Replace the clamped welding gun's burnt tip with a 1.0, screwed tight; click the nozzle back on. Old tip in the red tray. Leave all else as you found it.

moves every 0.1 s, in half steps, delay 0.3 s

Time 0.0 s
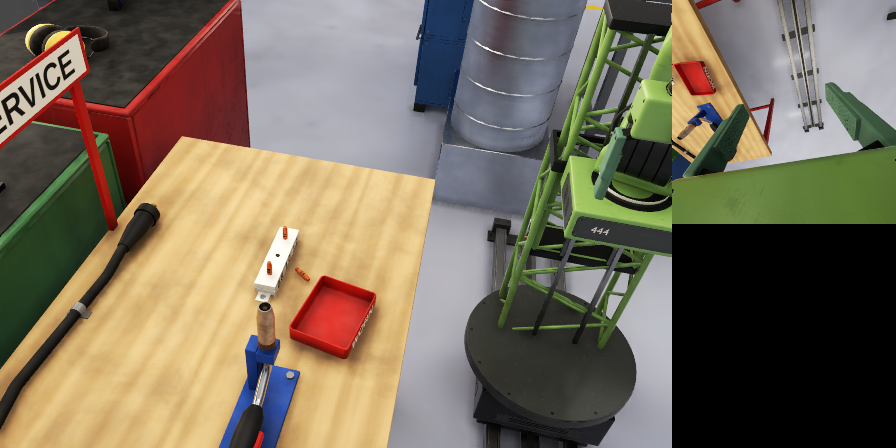C542 R602617393500600500597500477104e655501481

hold
B500500497
B500500488
B500500476
B500500464
B500500453
B500500444
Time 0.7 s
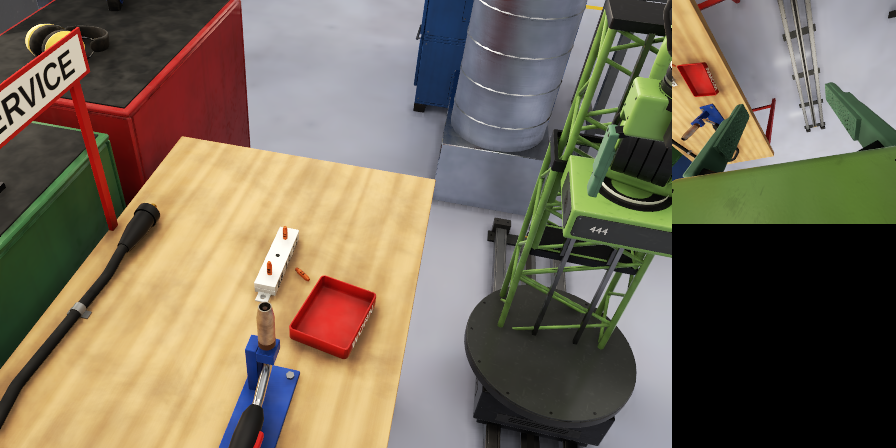C542 R599617394500600500597500475104e654501481

B500500436
B500500430
B500500425
B500500423
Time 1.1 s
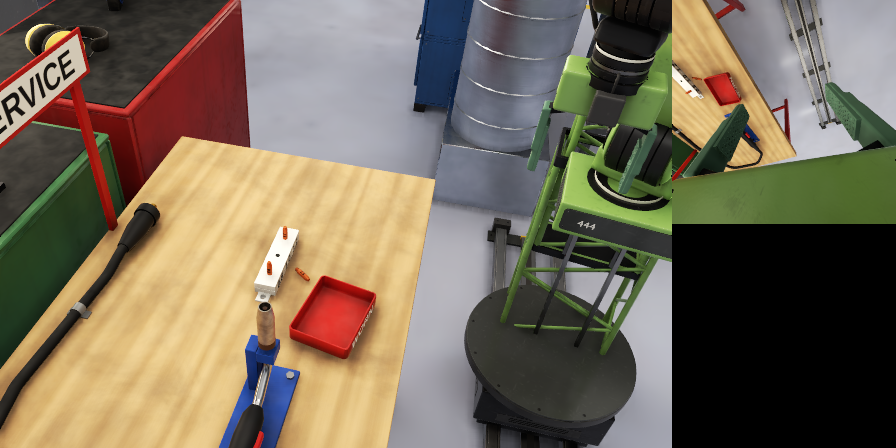C542 R581617407500600500592500461104e649501484

B500500422
B500500423
B500500427
B500500432
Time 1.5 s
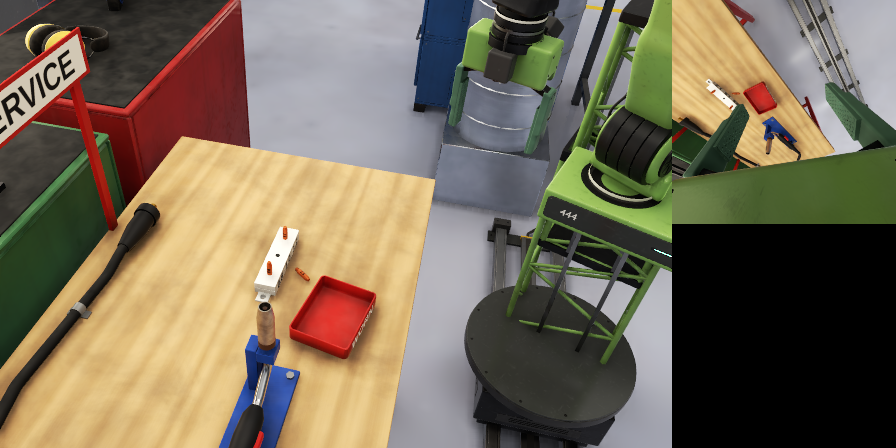C542 R557617431500600500581500441104e641501491

B500500439
B500500448
B500500458
B500500469
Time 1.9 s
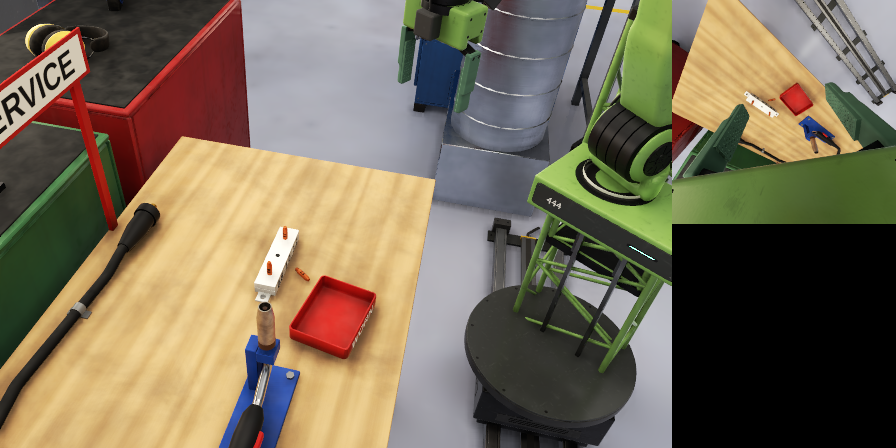C542 R540617458500600500566500425104e635501499

B500500480
hold
hold
hold
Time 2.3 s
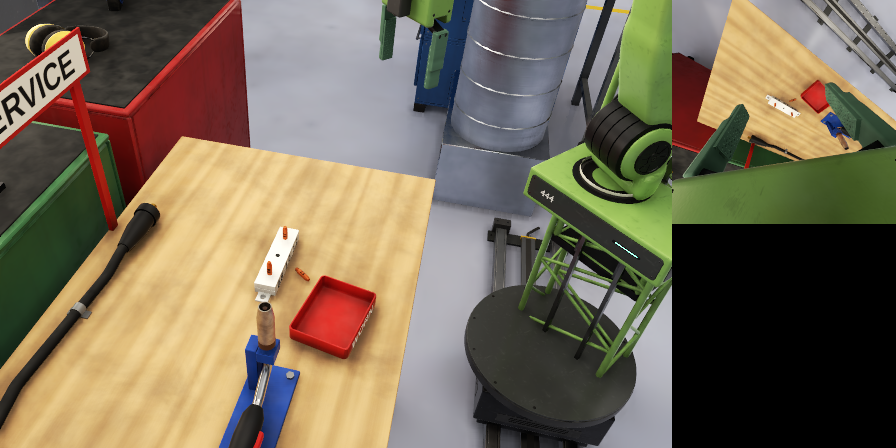C542 R534617474500600500557500418104e632501504

R494506489500508500500 B500500499
R485512472500518500500
R472522448500530500500
R462530430500544500500
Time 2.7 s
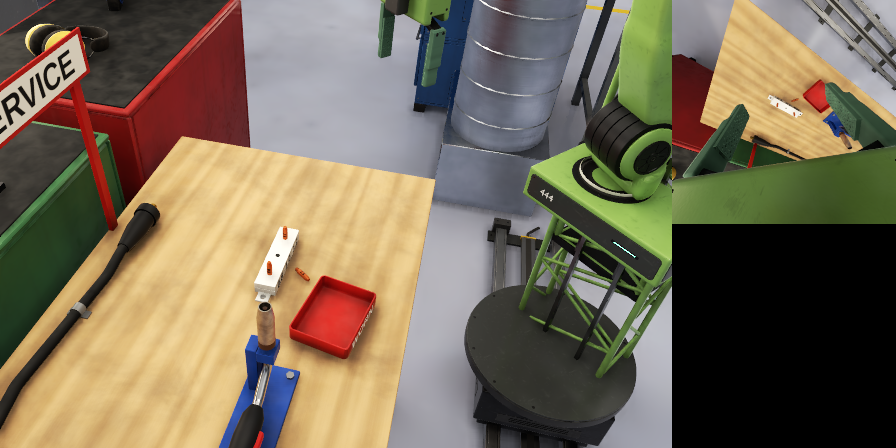C542 R534617475500600500556500417104e632501505

R456538419500552500500
R451540414500554500500
R452538411498556500500
R451540412498556500500
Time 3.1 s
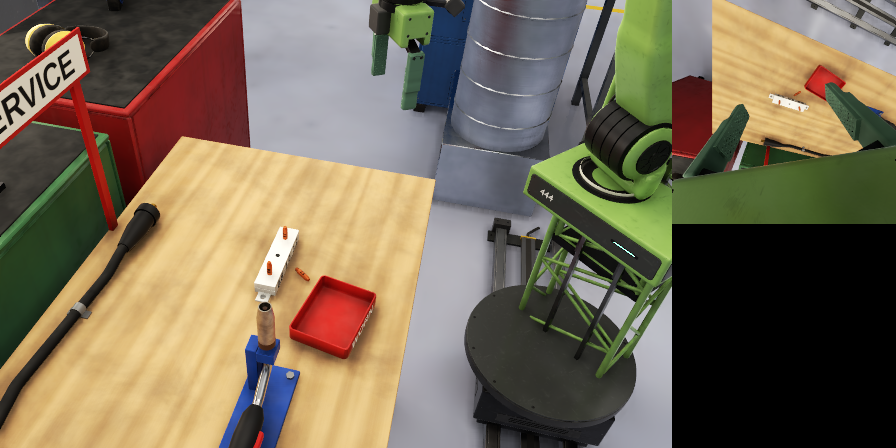C542 R528621465500600500536500407104e623503500

R452540411500556500500
R452540411500556502500
R452540411498556502500
R453538413498554500500
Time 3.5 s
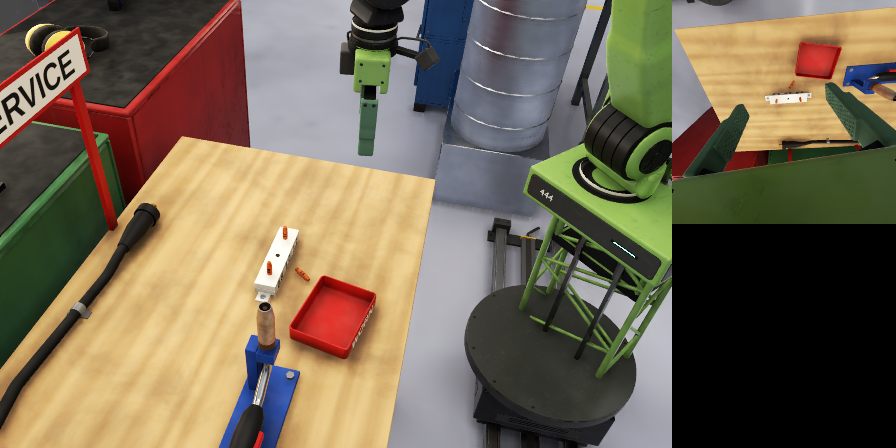C542 R516631444501600500490500401104e608508489

R451538414498554500500
R451540412500556500500
R452538411500556502500
R451540412498556502500
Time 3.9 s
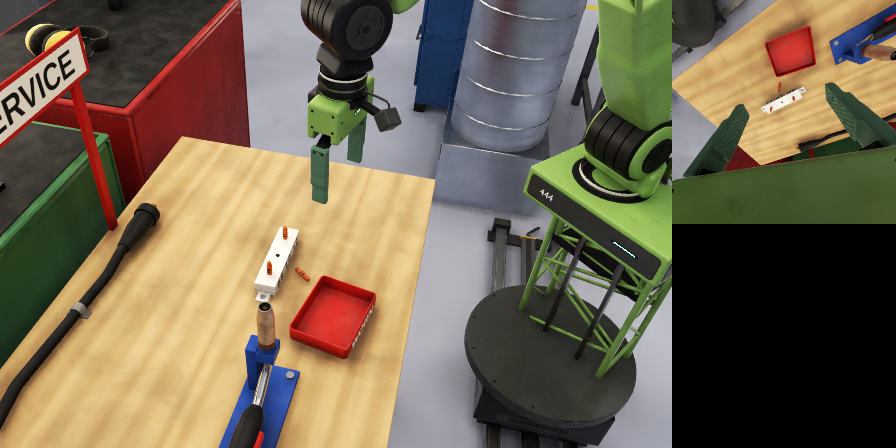C542 R505639425500600500450500413104e593516476

R453538415498554502500
R454536419498552500500
R460532428500546500500
R468528439500540500500
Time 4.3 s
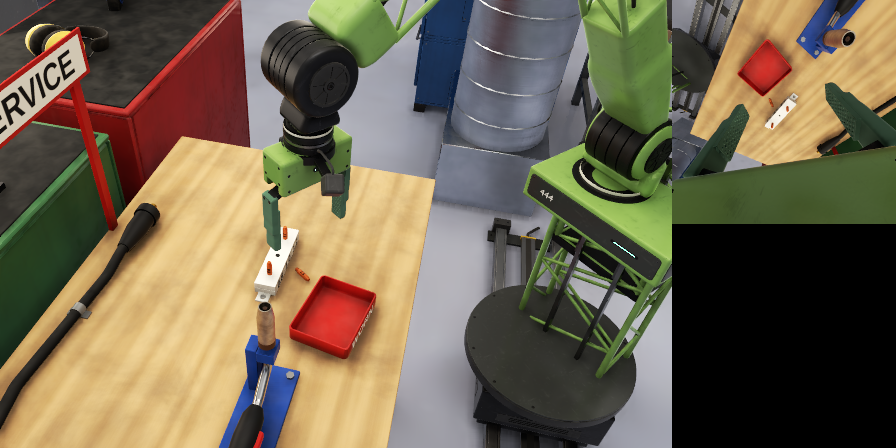C542 R496647408500600500422500437104e581527462

R474522450498532502500
R478518461498524502500
R485510474498516500500
R491508483500510500500
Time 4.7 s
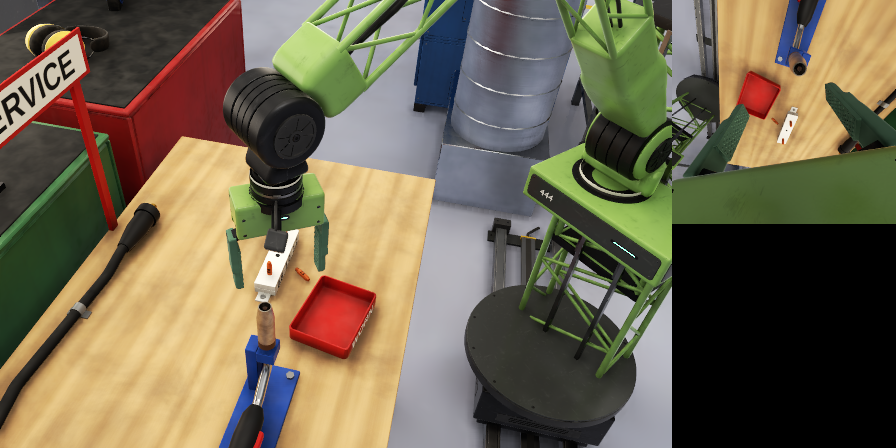C542 R486655391500600501404501471104e571537451

hold
hold
R500500500
hold
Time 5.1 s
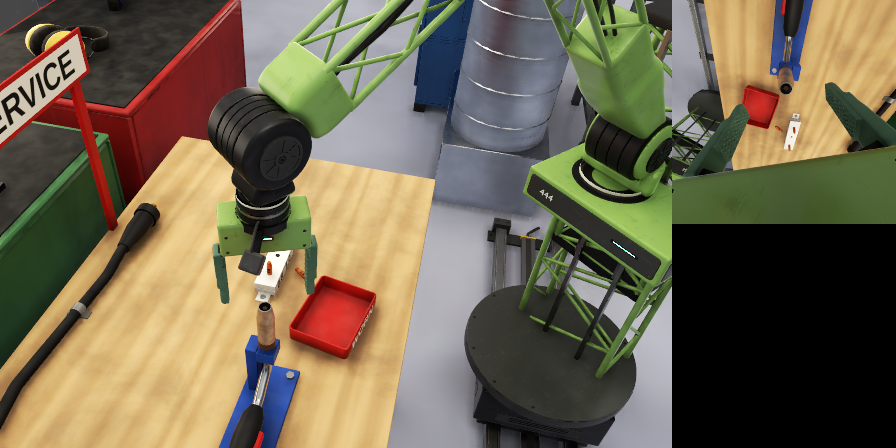C542 R483657386500600500402500482104e568542446

R500502500500500500460
R500508500500500500460
R500516498500500500460
R497532494500500500460
R497548494500500500465
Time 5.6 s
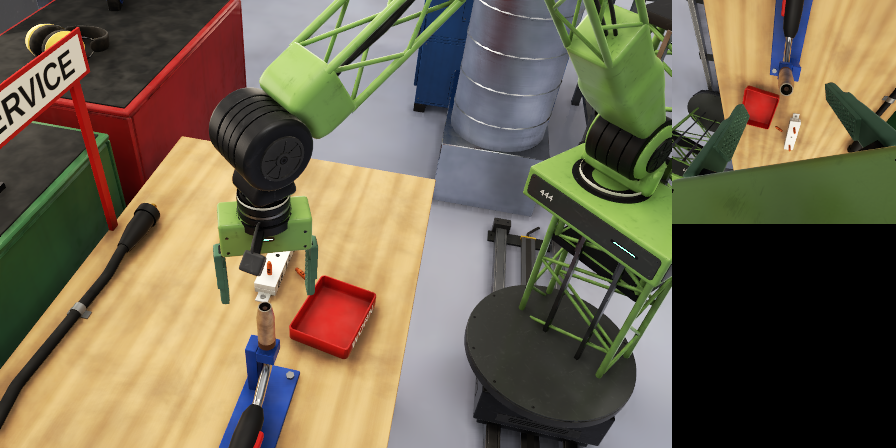C542 R484657386500600500402500482102e568542446

R497560493
R498558492
R499550494
R499540496
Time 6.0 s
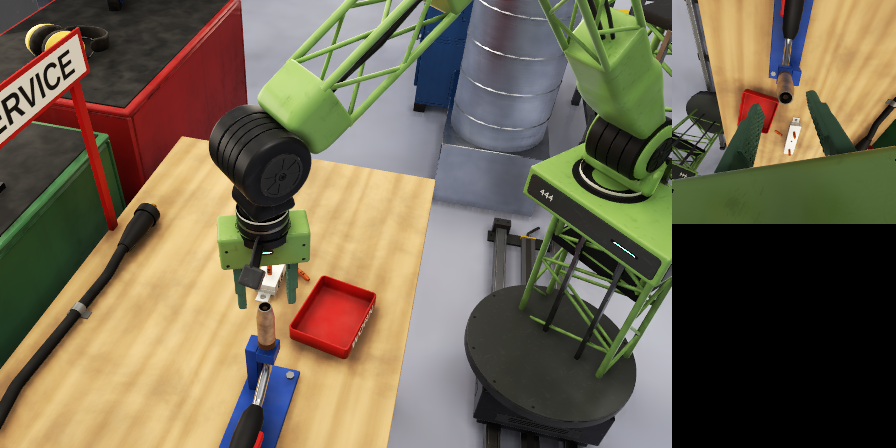C542 R483664385500600500402500482049e565545444

R497526496
R500516498
hold
R500502500
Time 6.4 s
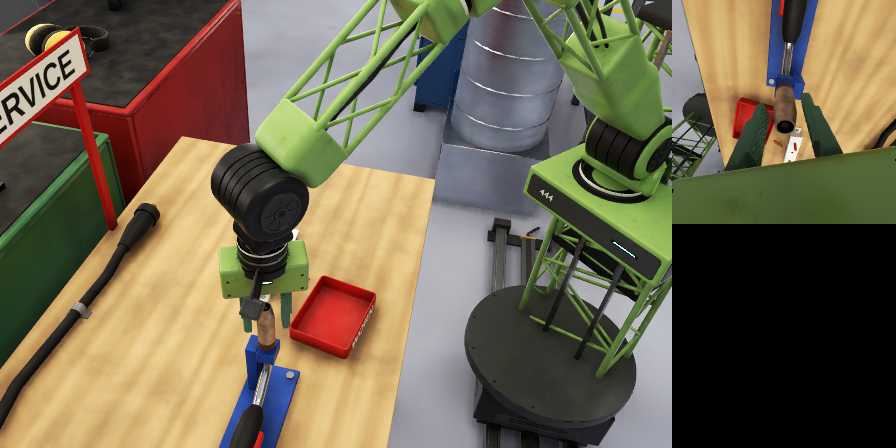C542 R483675384500600500402500482042e562550441

R498500500500500500460
R500500500500500500460
R500500500500500500460
hold
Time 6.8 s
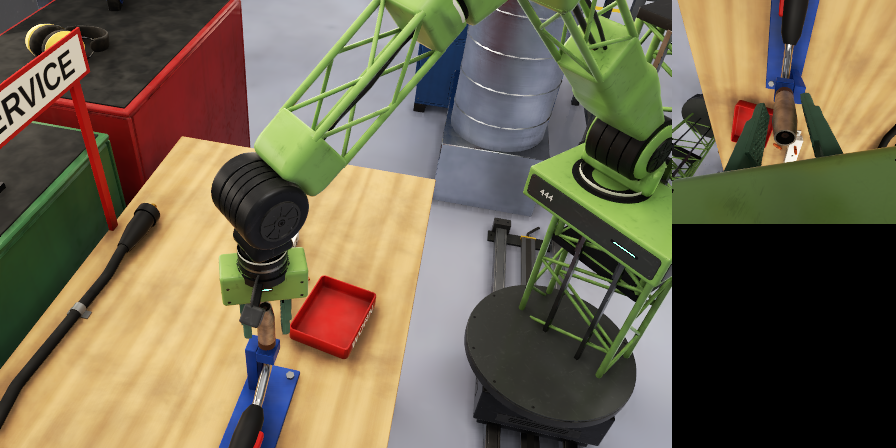C542 R483677383500600500402500482042e561550440

hold
hold
hold
hold
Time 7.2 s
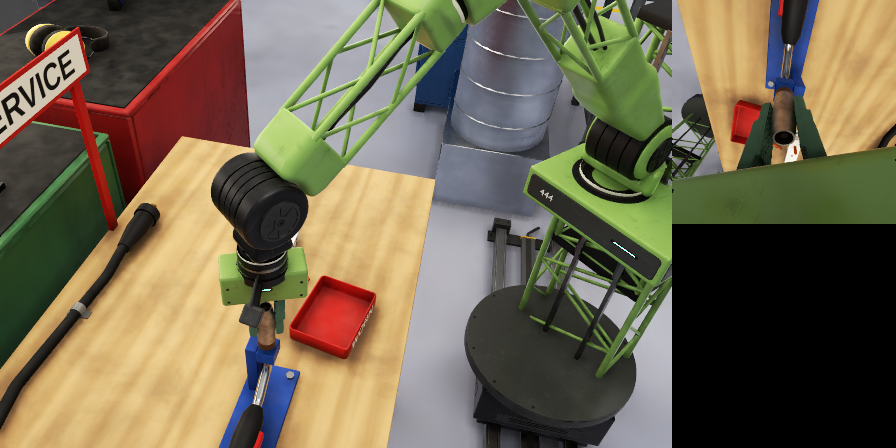C542 R483677384500600500402500482025e561550440

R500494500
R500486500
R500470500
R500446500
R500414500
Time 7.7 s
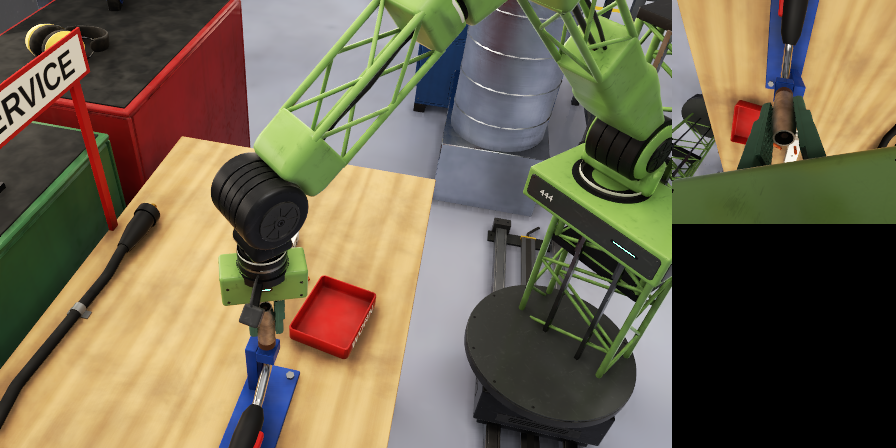C542 R483677384500600500402500482025e561550441

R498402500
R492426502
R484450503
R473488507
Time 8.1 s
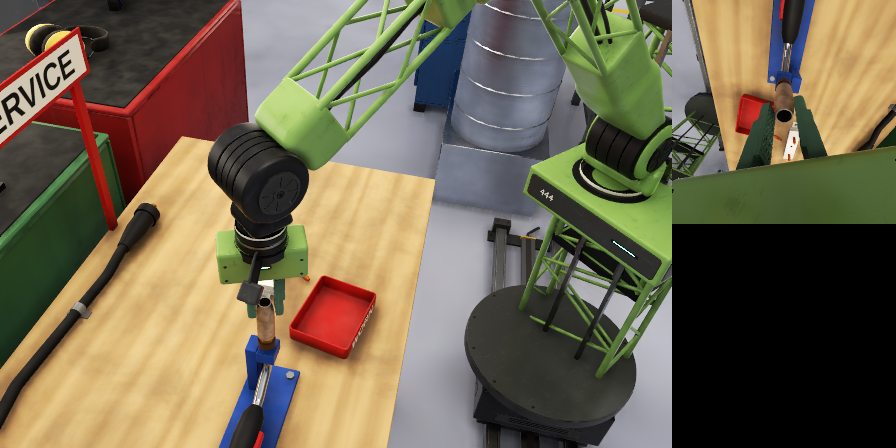C542 R483664384499600500402500482026e564547443

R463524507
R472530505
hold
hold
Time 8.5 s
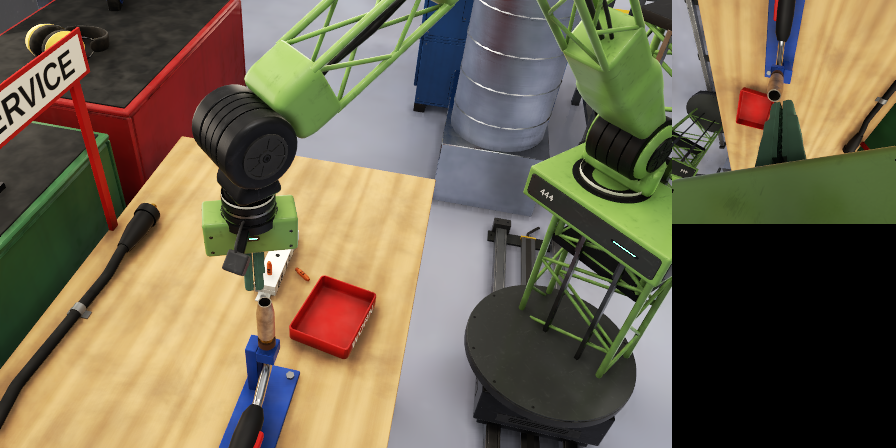C542 R478657385500600500402500482000e565545445

R506500499500500500540
R514498497500500500540
R526490495500500500540
R529490494
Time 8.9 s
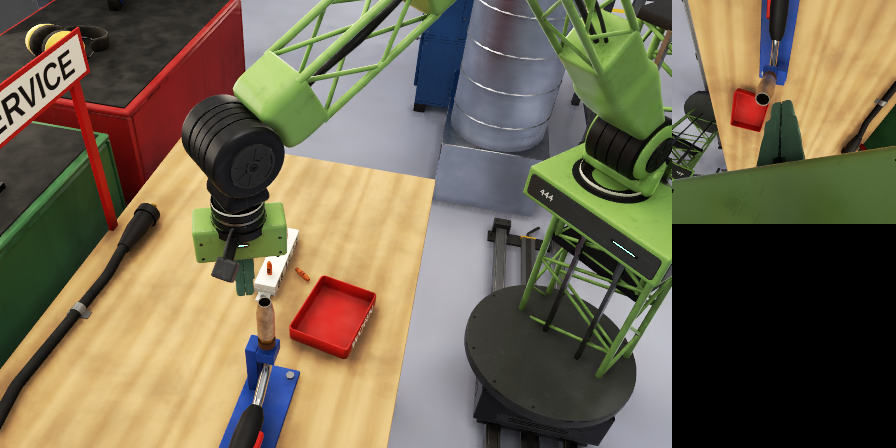C542 R476659385500600500402500482000e562547445

R526492495
R518494497
hold
hold
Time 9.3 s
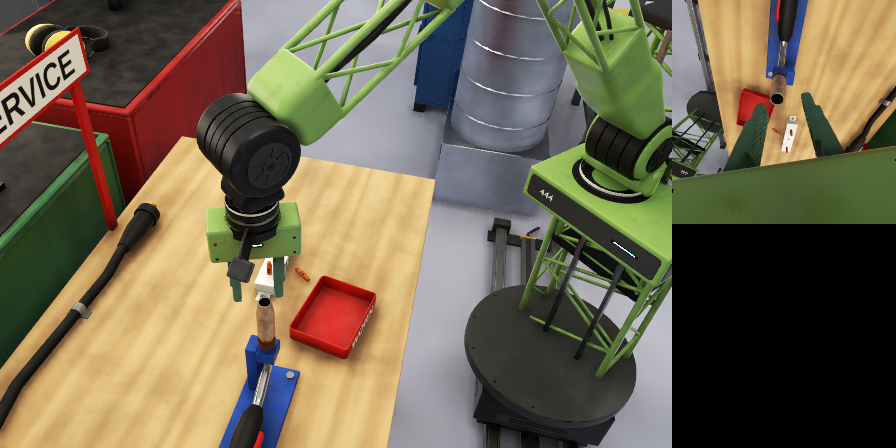C542 R481658384500600500402500482044e565545445

R500500500
hold
R500502500
R500512500
R500524500
R500544498
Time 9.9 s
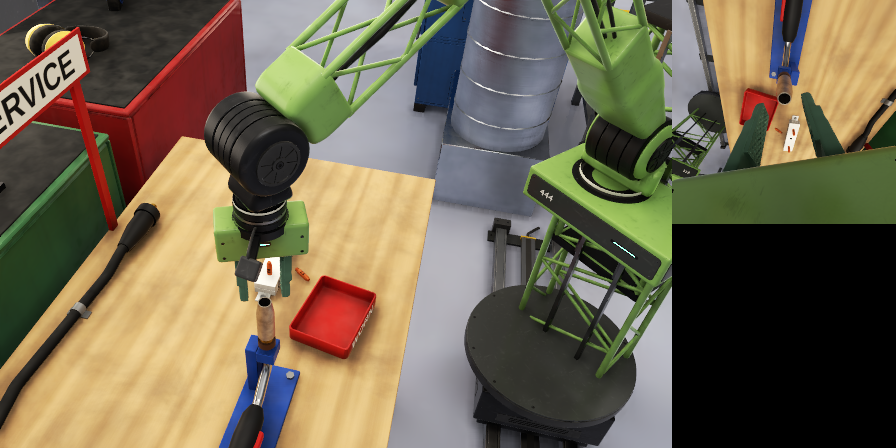C542 R483657384500600500402500482044e567543445

R500560498
R500560498
R500550500
R500536500
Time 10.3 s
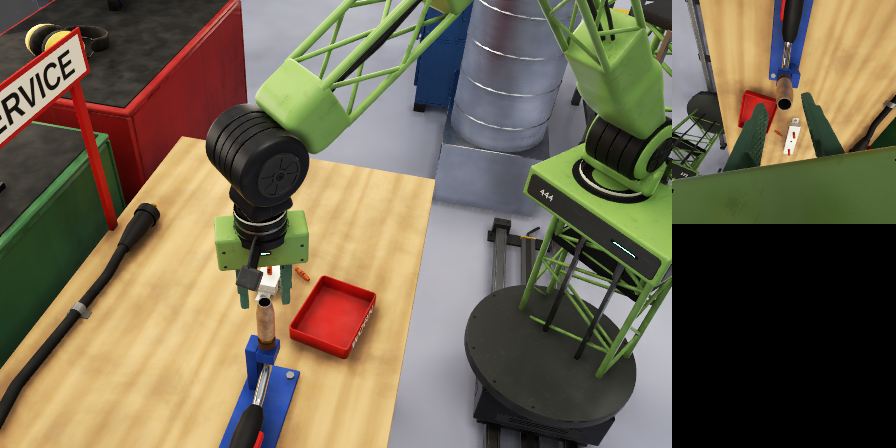C542 R483662384500600500402500482044e565545444

R500522500
R500508500
hold
R500500500500498500460
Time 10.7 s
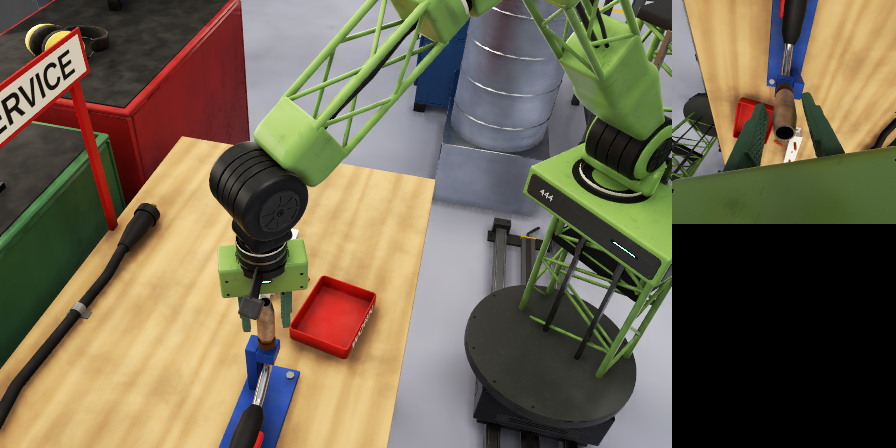C542 R483674383500600500402500482044e562549441

R500498502500498500460
R500500500500500500460
R500500500500500500468
hold
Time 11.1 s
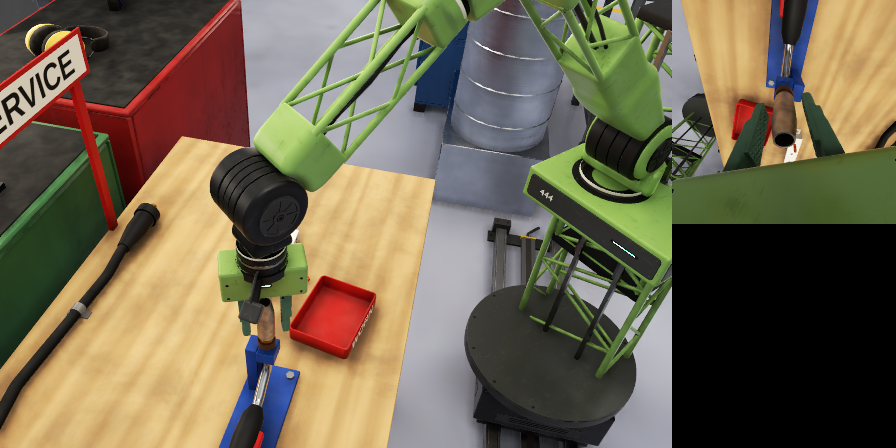C542 R483675383500600500402500482042e562550441

hold
hold
hold
R502494500
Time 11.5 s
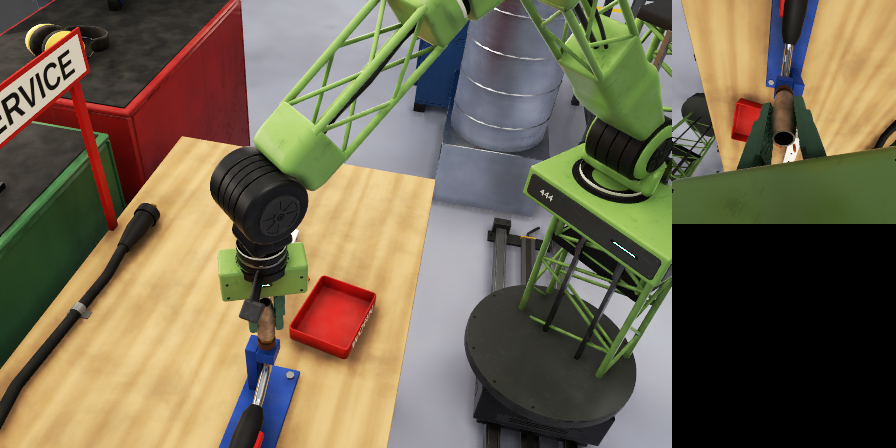C542 R483675384500600500402500481025e562550441

R502482500
R502456500
R500430500
R496420501
R492422502
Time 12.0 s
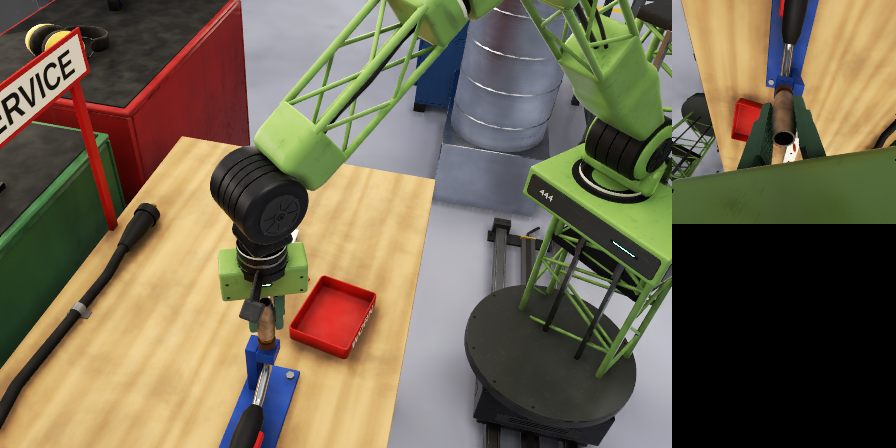C542 R483674384500600500402500481025e562549441

R486444503
R476478505
R461524508
R451556511
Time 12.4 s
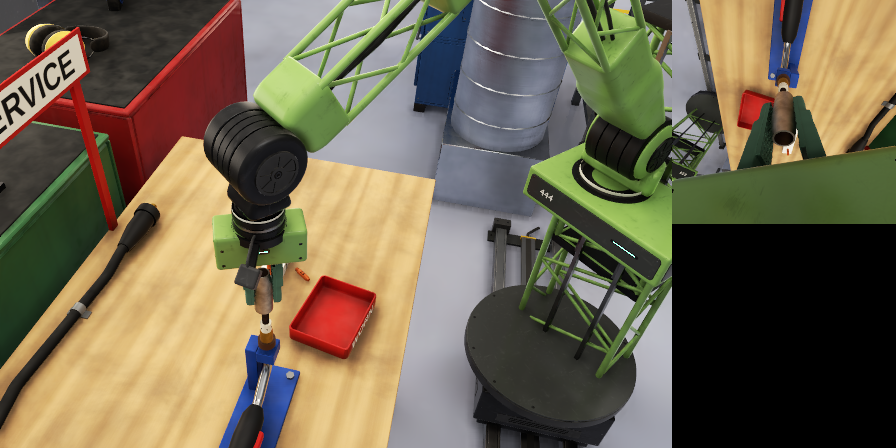C542 R482658384500600500402500481025e566544445

R443576513
R441586513
R443588513
R443588511
